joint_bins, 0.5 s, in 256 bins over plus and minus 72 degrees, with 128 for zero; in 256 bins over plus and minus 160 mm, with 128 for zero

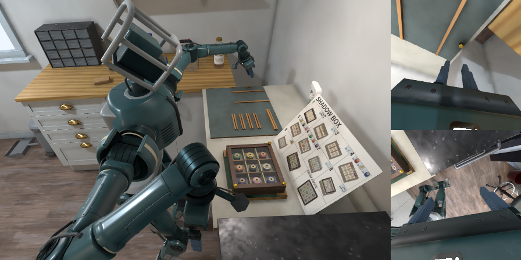R joints 170 79 -135 117 -63 114 -142, 300 -379 309, 0 1 -100, 0 -100 -1, 110. L joints 84 85 -87 63 87 -64 9, 439 709 110, 35 20 -91, -51 86 -1, 29. Torso joints 441. Base. Camera 357 -636 834, -16 73 -67, 98 17 -5

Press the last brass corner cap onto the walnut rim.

127 128 129 128 128 128 128 255 127 125 115 121 136 141 125 66 128 128 128 128
